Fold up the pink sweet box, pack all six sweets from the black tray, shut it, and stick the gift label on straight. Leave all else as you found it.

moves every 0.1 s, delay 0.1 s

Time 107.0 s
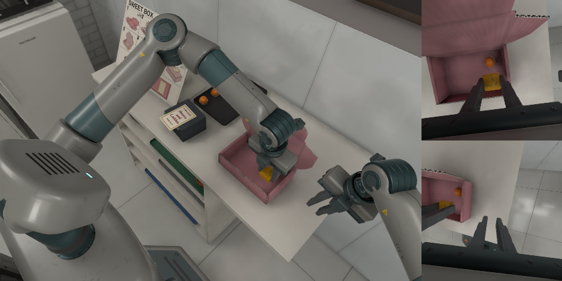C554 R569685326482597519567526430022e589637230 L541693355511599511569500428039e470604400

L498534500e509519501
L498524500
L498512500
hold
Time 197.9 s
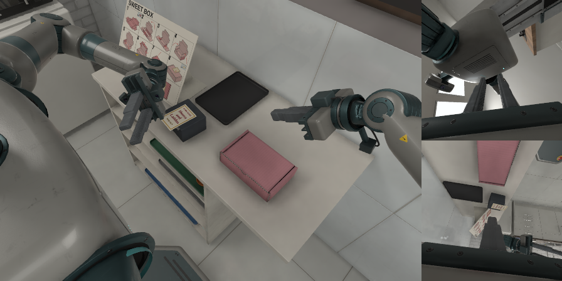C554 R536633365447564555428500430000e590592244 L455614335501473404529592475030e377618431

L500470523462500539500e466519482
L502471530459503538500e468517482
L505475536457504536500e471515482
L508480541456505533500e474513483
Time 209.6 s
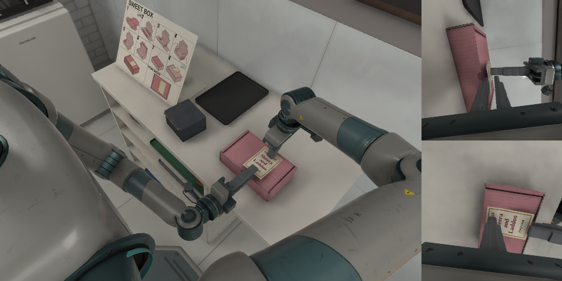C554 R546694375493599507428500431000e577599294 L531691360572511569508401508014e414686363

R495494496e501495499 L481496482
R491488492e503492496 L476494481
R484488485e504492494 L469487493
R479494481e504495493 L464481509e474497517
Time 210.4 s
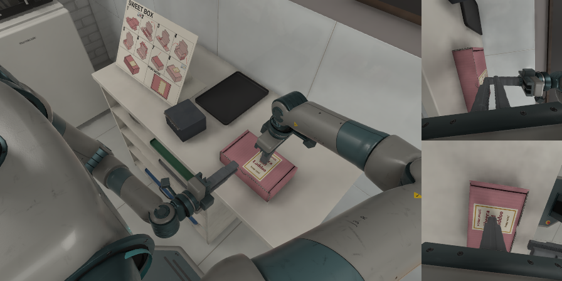C554 R539693368493599508428500431000e579597292 L514683360572512568508401508012e401686368

R496494496 L480485527
R493488492 L489492513
R486488486
R480495480
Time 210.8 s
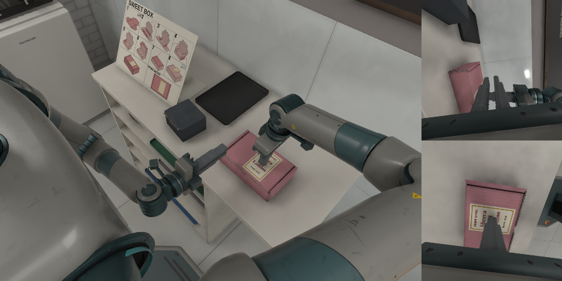C554 R538693367493599507428500431000e579597291 L507678371572512568508401508012e393682377

R481505482
R487512488
R494511495
R497504498
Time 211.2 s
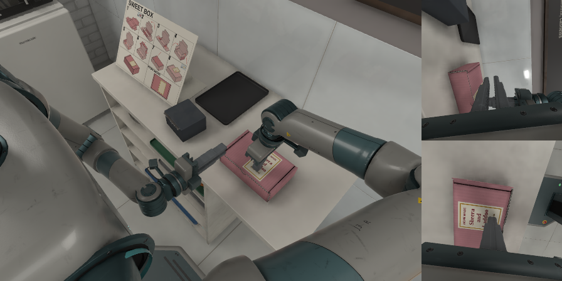C554 R532694361493599507428500431000e580598289 L506678371572511569508401508012e393682377

R499490499
R499481499
R500481500
R499489499
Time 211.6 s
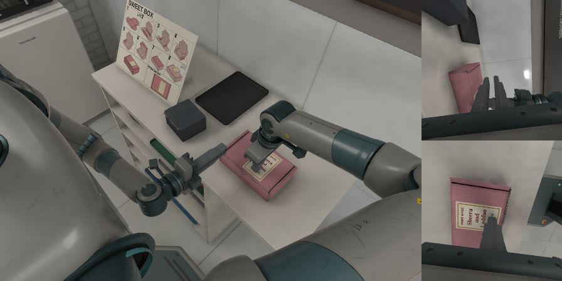C554 R532693361493599507428500431000e580597289 L506678371572511569508401508012e393682377

hold
hold
hold
hold
R508479496500500500540 L495494507500500500540
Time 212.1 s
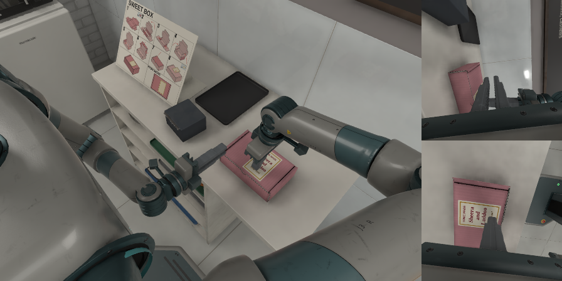C554 R532690361493599507428500431000e580595289 L506678371572511569508401508012e393682377

R517461491500500500540e509474483 L491489515500500500540
R529453481500500500540e514467468 L488486521500500500530e488488520
R535459471500500500526e516471458 L487485522e487488522
R541467463e516478449 L487485523e487489522
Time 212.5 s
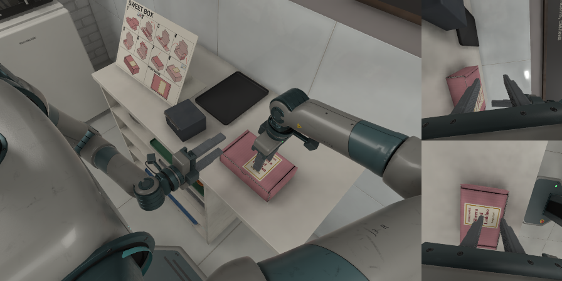C554 R537680359493599508428500431043e583588284 L504675375572511569508401508060e390679380

R544470460e515481445 L487484523e486487521
R545472459e512484444 L487484523e486485521
R542475461e509485446 L487485521
R529482472e505490463 L491489515
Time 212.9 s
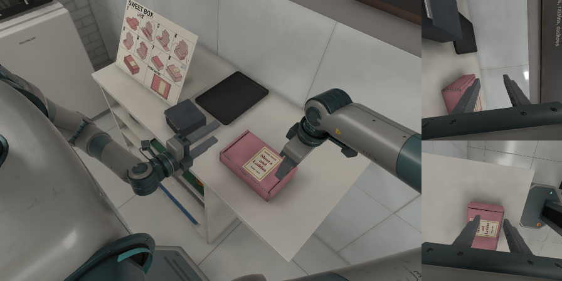C554 R552670346493599508428500431060e588581265 L500670383572512569508401508060e385675388

hold
R504497495
hold
hold
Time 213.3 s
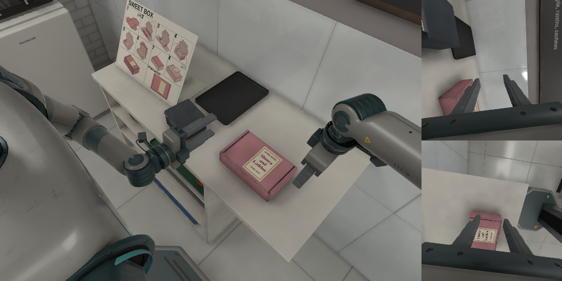C554 R559665339493599508428500431060e589579255 L498668387572512569508401508060e383672391

hold
L498499499
hold
hold
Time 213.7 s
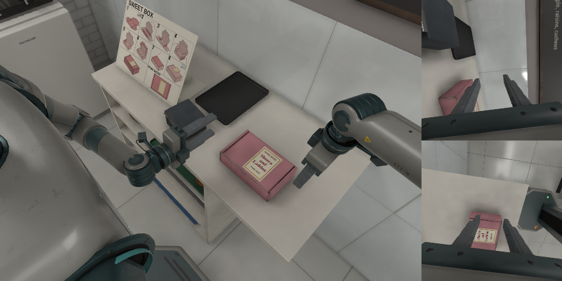C554 R560666339493599507428500431060e589579255 L498667387572511569508401508060e383672391

hold
hold
hold
hold
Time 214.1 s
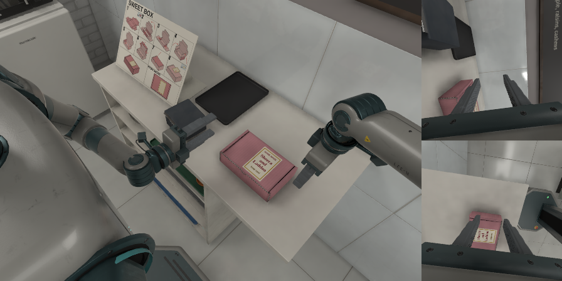C554 R560666339493599507428500431060e589579255 L498668387572511569508401508060e383672391

hold
hold
hold
hold
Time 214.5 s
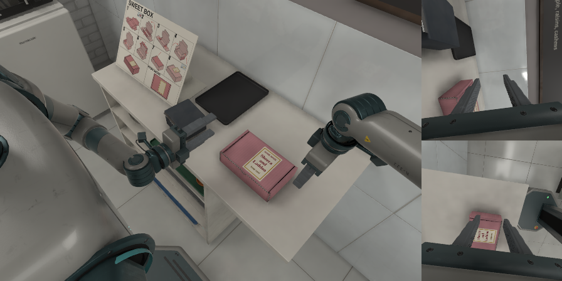C554 R560666339493599507428500431060e589579255 L498668387572511569508401508060e383672391

done
